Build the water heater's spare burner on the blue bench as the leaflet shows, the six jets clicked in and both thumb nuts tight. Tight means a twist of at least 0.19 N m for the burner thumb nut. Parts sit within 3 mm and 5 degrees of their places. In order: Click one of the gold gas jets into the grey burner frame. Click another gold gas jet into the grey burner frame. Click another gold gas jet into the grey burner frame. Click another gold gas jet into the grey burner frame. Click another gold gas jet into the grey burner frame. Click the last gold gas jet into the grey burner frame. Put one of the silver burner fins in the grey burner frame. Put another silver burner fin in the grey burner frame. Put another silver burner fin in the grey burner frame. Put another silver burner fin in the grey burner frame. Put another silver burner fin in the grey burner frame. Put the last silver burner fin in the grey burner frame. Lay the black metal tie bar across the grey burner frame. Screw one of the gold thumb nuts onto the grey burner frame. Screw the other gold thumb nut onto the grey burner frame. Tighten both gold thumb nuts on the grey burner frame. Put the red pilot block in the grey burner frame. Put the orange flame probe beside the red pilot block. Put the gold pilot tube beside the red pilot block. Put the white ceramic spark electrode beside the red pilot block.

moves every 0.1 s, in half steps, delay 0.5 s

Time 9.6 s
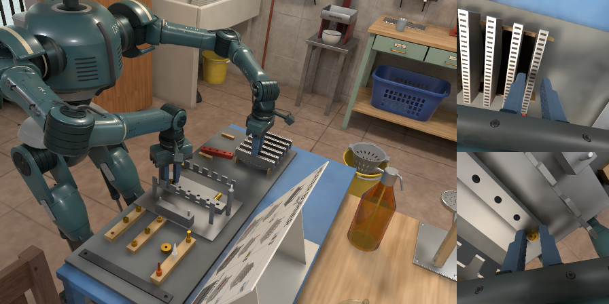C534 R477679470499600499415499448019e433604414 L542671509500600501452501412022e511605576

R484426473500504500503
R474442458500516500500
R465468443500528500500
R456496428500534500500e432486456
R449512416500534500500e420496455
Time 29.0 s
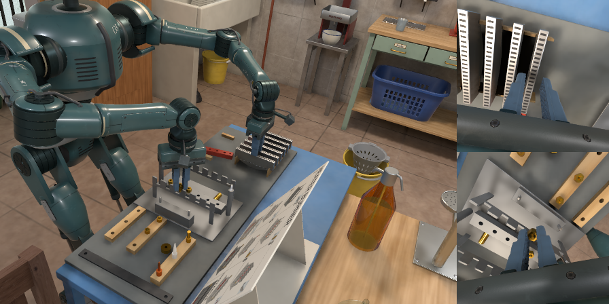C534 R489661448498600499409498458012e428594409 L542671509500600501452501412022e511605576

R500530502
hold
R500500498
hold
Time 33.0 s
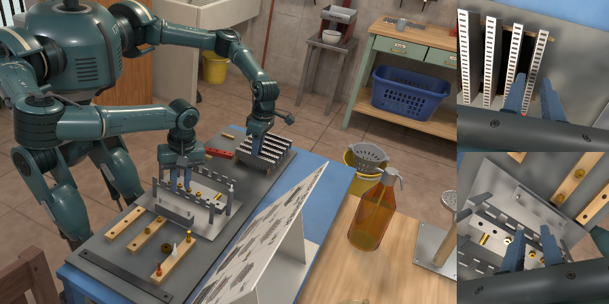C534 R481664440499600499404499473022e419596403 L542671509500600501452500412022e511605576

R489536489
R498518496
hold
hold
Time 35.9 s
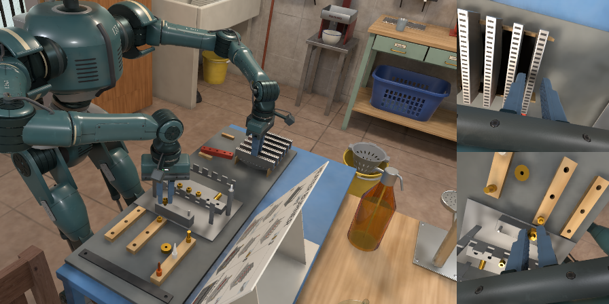C534 R481662435499600499402499479012e417594402 L542671509500600501452501412022e511606576

R543554536500486498500
R528564524500494500500
R513556511
R504538502
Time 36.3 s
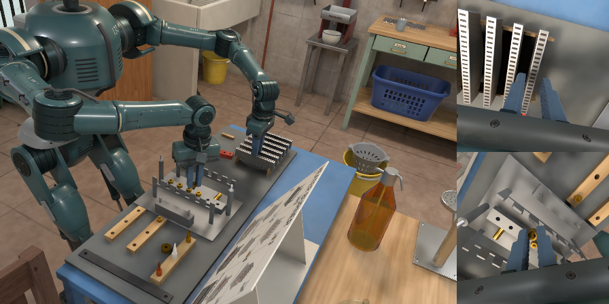C534 R498661449499600499411498455012e434595414 L542671509500600501452501412022e511606576

R500518500
hold
hold
hold
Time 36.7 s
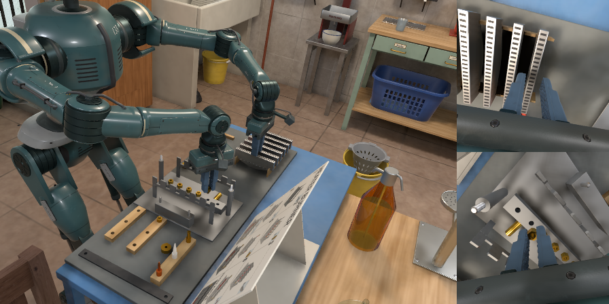C534 R505673455498600499414498448012e441602422 L542671509500600501452501412022e511606576

R500502500502500498500
R500506500
R500510500
R500514500
R500516500
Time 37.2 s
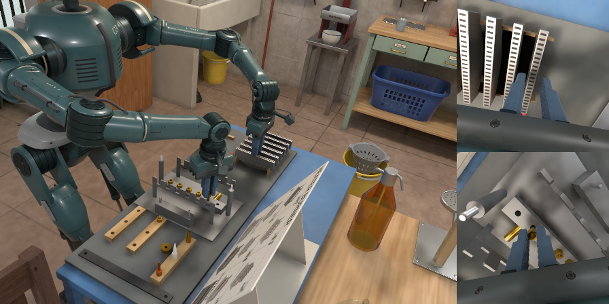C534 R505675455499600499414498448012e441603422 L542671509500600501452501412022e511606576

R500520500
R500522500
R500524500
hold
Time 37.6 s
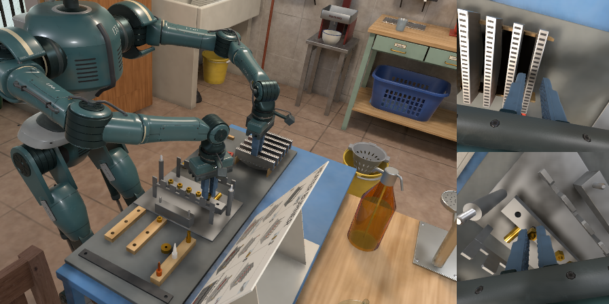C534 R505677455500600500414499448012e441605422 L542671509500600501452501412022e511606576

R500520500
hold
hold
R500510500
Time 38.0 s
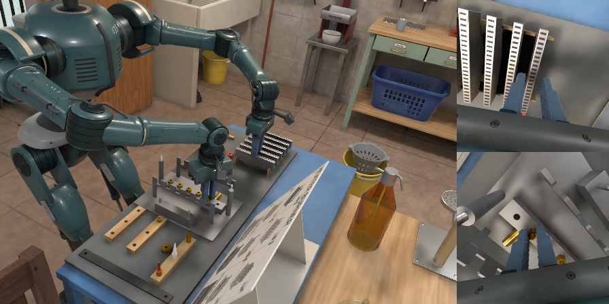C534 R504679455500600499414500448013e441606422 L541671509500600501452501412022e511606576

R500500500
R500498500
R500496500
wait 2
R500496500500500500510
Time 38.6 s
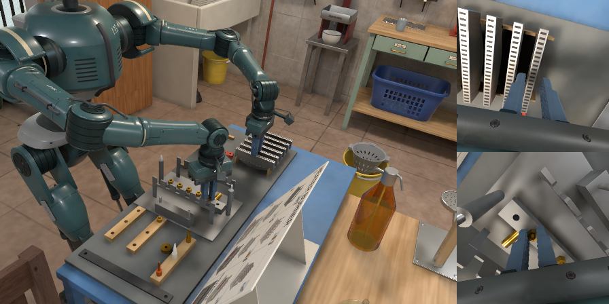C534 R504679455500600499414499448012e441606422 L542671509500600501452501412022e511606576

R500496500500500500507
hold
hold
R500490500
R500470500500502500500
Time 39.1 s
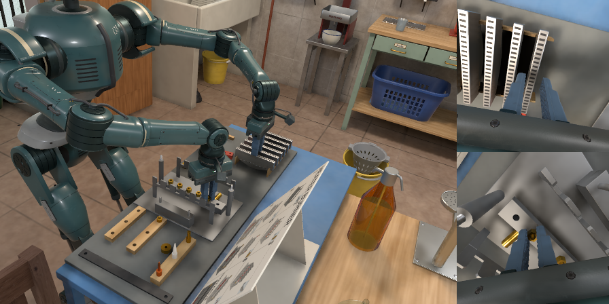C534 R505679455500600499414499448015e441606422 L542671509500600501452501412022e511606576

R494446497500504500500
R483428489500506502500
R472430480500512500503
R462450475500520500500
R449476466500526502500e460476459
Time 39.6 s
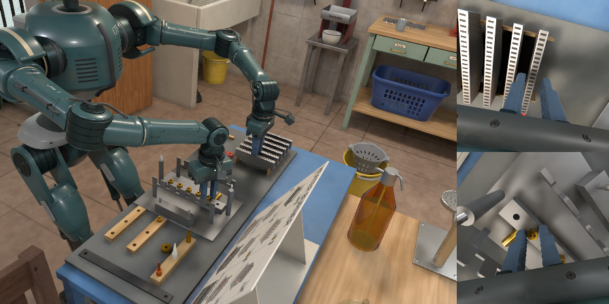C534 R504677455500600499414499448019e440604422 L542671509500600501452501412022e511606576

R438496457500532502500
R429512450500536500500
R423524448500536500500
R427536450500532502500
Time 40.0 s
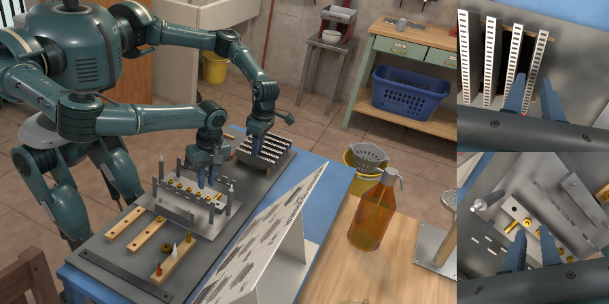C534 R500663452500600499411500455022e435597415 L542671509500600501452500412022e511606576

R436550457500528502500
R455554470500522502500
R479548486500512500500
R492536495
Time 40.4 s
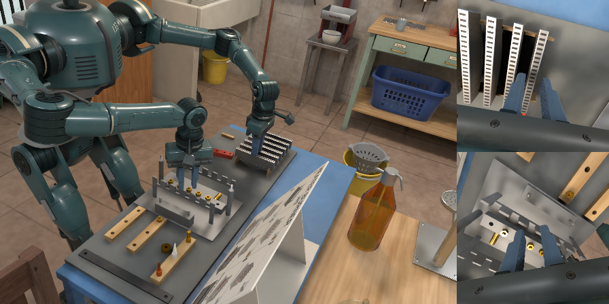C534 R486663443500600499402500478022e421595404 L542671509500600501452501412022e511605576

R498516498
hold
hold
hold
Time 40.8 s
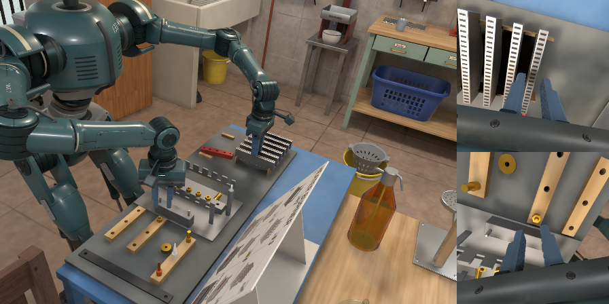C534 R474673435499600499400499497022e412600399 L542671509500600501452501412022e511605576

hold
R500512500
R500524500
R500528500
R500526500
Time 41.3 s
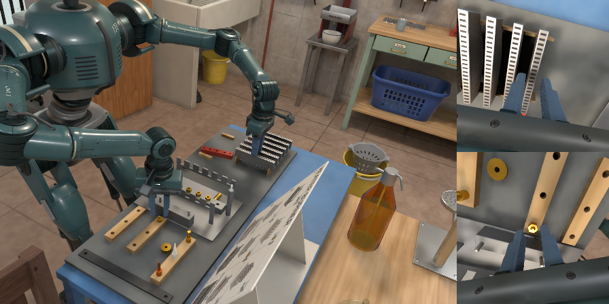C534 R473676434499600499400499498022e412601399 L542671509500600501452501412022e511605576

R500516502
hold
hold
R500500500500500500477
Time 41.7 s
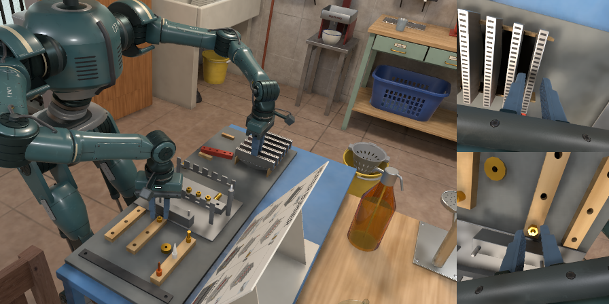C534 R473680434499600499400499498022e412603399 L542671509500600501452501412022e511605576

hold
hold
hold
R500496500
R500480500
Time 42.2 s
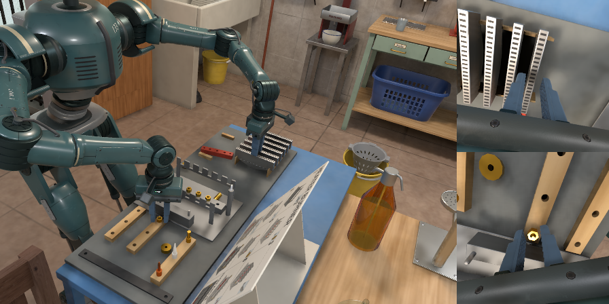C534 R473682435499600499400499498022e413604400 L542671509500600501452501412022e511605576

R502460500
R508438503e502464498
R517424507500496500500
R529426514500490502500
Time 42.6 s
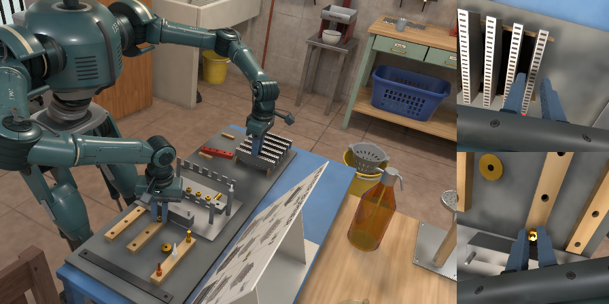C534 R473682435499600499400499498012e413604400 L542671509500600501452501412022e511605576

R546440520500482502500
R563458529500474500500
R573474534500468500500
R581486537500466500500
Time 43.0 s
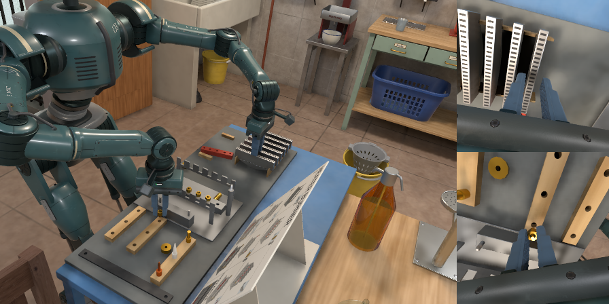C534 R475672435500600499400500497012e413597399 L542671509500600501452501412022e511606576

R586498541500466498500
R583512537500466498500
R573528532500466498500
R556546525500476498500
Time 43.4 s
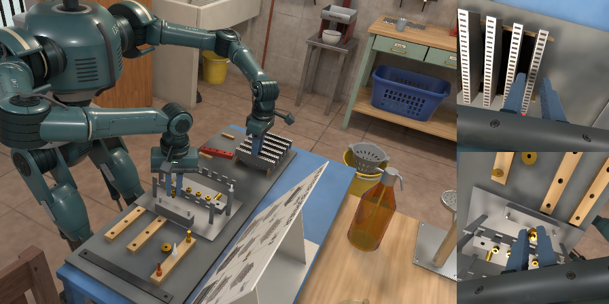C534 R486660440499600500402499482012e424594406 L542671509500600501452501412022e511605576

R540562517500488498500
R523562508500494498500
R510550503
R504528500
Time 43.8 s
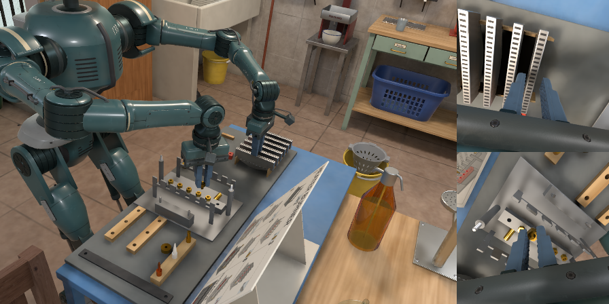C534 R504661448498600500410498457012e439597419 L542671509500600501452501412022e511605576

hold
hold
hold
R500502500 L498516502
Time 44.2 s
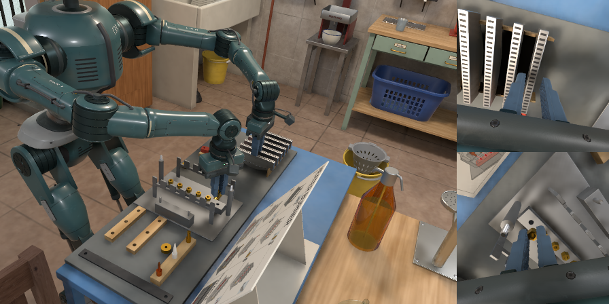C534 R511673451499600500414499448012e444604426 L542671509500600501452501412022e511605576

R500506500 L498532504
R500512500 L498536502
R500514500 L500532500
R498516500 L500518500
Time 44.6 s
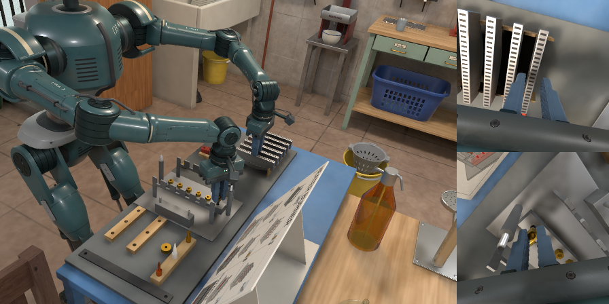C534 R512675451499600499414499448012e444605426 L542671509500600501452501412022e511605576

R500520500
R500522500
R500524500
R500526500
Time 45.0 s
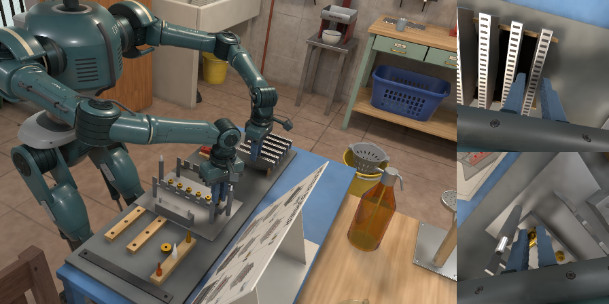C534 R512677451499600500414499449012e444606427 L541678509500600501452501412022e511608576

R500522500
hold
hold
hold
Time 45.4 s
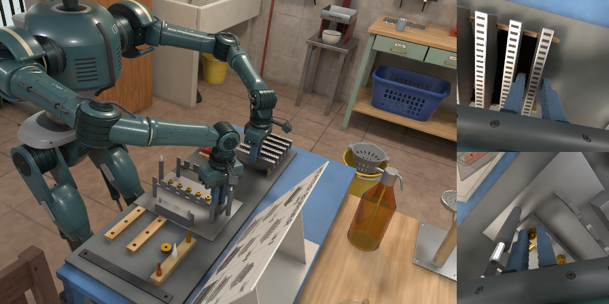C534 R511679451500600499414499449013e444607427 L541678509500600501452501413022e511609576

hold
L504502500
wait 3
R500510500
R500500500
R500498500 L502502500
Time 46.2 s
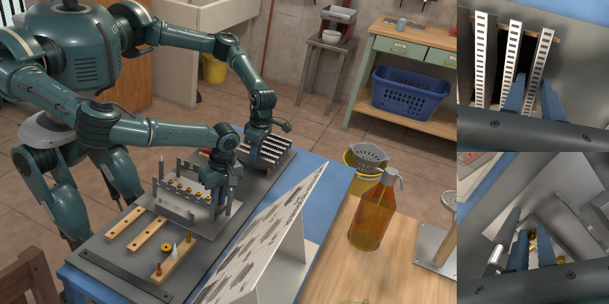C534 R511679451500600499414499449012e444607427 L541678509500600501452501412022e511609576

R500496500
hold
hold
R500496500500500500510 L500500500500498500478
R500496500500500500507
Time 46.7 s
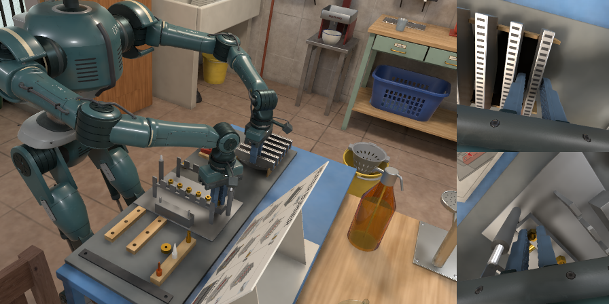C534 R511679451499600499414499449012e444607427 L542679509500600501452501412022e511609576

hold
hold
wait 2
R500490500 L500490500
R500470500 L500472500500498500500
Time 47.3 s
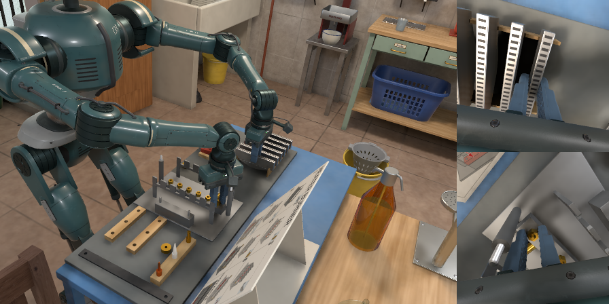C534 R512679451500600499414499449019e444607427 L542679509500600501452500412012e511609576

R496446494 L498452496500492500500
R489426485 L493440489500482500500
R473424470500494502514 L488442477500472500500
R458438451500486502500 L483456469500466500500
R444460435500480500500e442468437 L481470462500464500500
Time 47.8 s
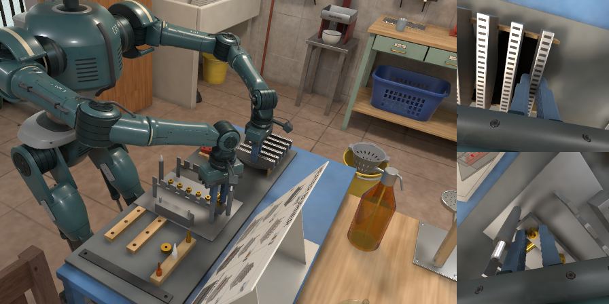C534 R512676451499600499414499449019e444605426 L542676509500600501453500412011e511608576

R438482427500478500500 L478478452500464500500
R433498425500478500500 L475484448500464500500
R433506423500480502500 L473488448500464500500
R433506423500480502500 L471488446498464500500
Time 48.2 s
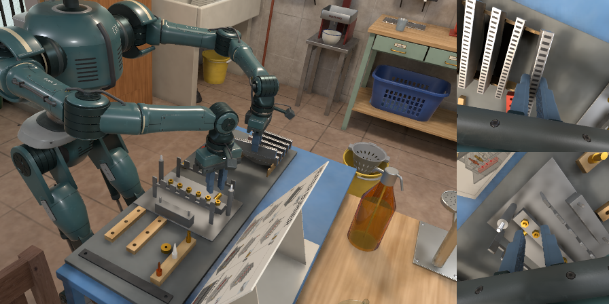C534 R506661445499600499417499444032e438597418 L539665505500600501471501404011e512603574

R433506423500480502500 L471488446498464500500
R433506423500480500500 L473486446500464500500
R433506423500480500500 L473486446500464500500
R433506423500480502500 L473488446500464500500
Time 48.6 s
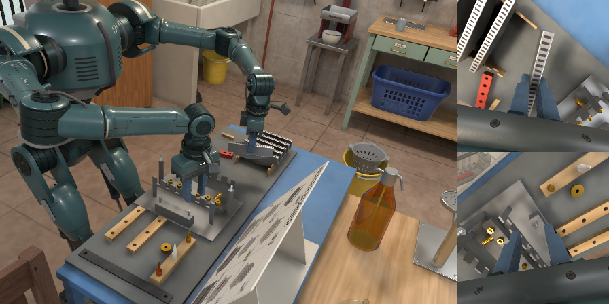C534 R491659428500600499427499432033e422594405 L534661494500600501498501400011e512601565

R435506423500480502500 L473488446500464500500
R438512427498480500500 L473486446500464500500
R440520431498480500500 L471486446500464500500
R453528448500484502500e455504496 L471488446498464500500
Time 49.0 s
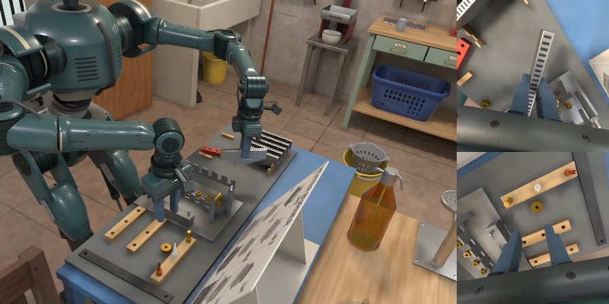C534 R476660412500600500439500421033e405595396 L528658482500600500525500403011e511601555

R476536472e480506496 L473488446498464500500
R491532491e496508498 L475490448500464500500
R498516498 L476494452500464500500
L478504458500466498500
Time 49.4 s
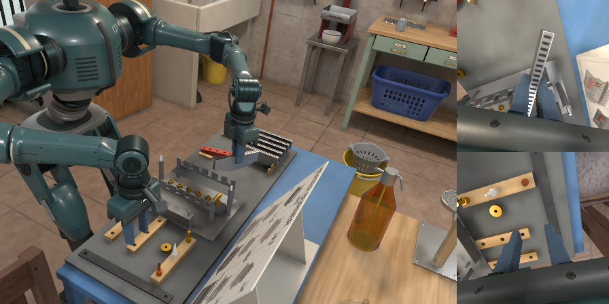C534 R462663396499600500452499412033e389597392 L522655470500600501551501414011e507599544

L481518464500466498500
L488532473500470500500
L493542485500476500500
L496536494498484500500
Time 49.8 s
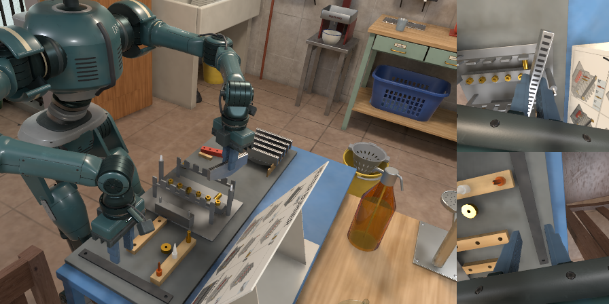C534 R459669393499600500454500411033e387598392 L516653459499600500573501431011e503599533

R500500500
L500502500
hold
L500500500502500500500
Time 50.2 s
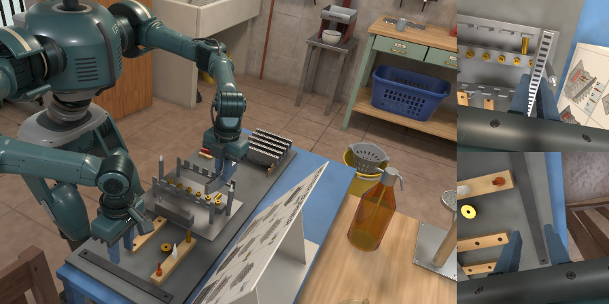C534 R459669393499600500454500411033e387598392 L513659453500600501586501449011e499602526

L500500500
L500500500500500500500
hold
hold
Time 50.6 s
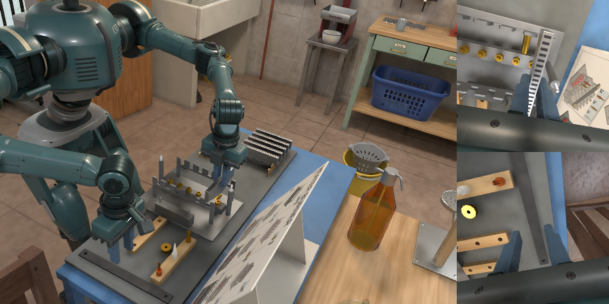C534 R459669393499600500454500411033e387598392 L513661453500600500588500452011e499603527

L500502500
L500506502498500502500
L498514500
L498520498
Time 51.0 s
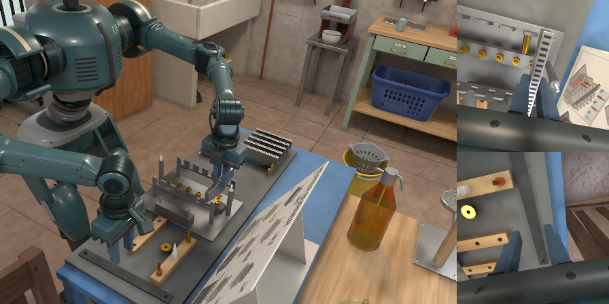C534 R459669393499600500454500411033e387598392 L513662453500600500588500452011e499603526

L500522498
L500520500
L502512504
L502504504
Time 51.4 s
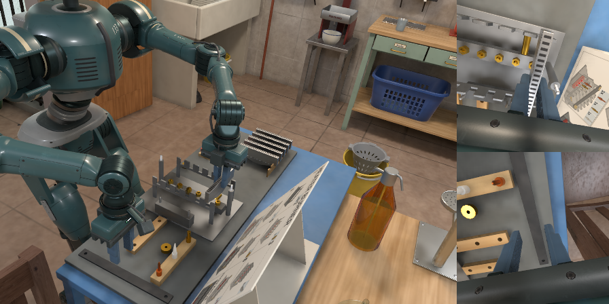C534 R459669393499600500454499411033e387598392 L513663453499600499588501452011e499604527

L502504502
L500506498
L500504498
hold
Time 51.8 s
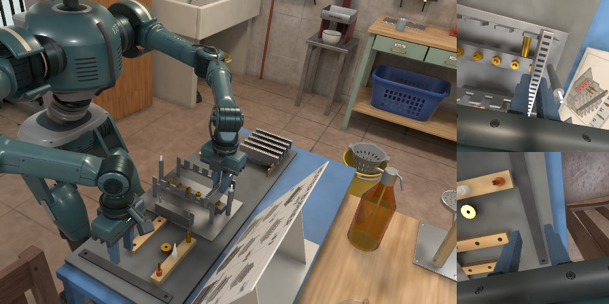C534 R459669393499600500454500411033e387598392 L513667453499600500588501452011e499606527

hold
L500502498500498500510
L500502498500498500508
L500502500
